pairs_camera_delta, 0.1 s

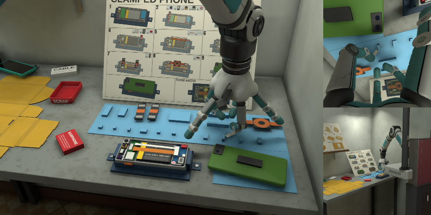R 166 37 727, 5 81 59, -18 -57 80, 28, tips 0 -22 132, 112 -36 129, 13 18 132, -13 17 132, -110 -36 132. Base. Camera 485, -4 -82 -57

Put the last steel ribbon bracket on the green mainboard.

position x=+3 y=+0 z=-4 rotation rx=-1.3 ry=-12.8 rz=-8.6 grip=+1 thumb thumb_x=+0 thumb_y=+0 thumb_z=+0 index index_x=+0 index_y=+0 index_z=+0 middle middle_x=+0 middle_y=+0 middle_z=+0 ring ring_x=+0 ring_y=+0 ring_z=+0 little little_x=-3 little_y=-1 little_z=-4 | base forward=+0 left=+0 turn_left=+0.0
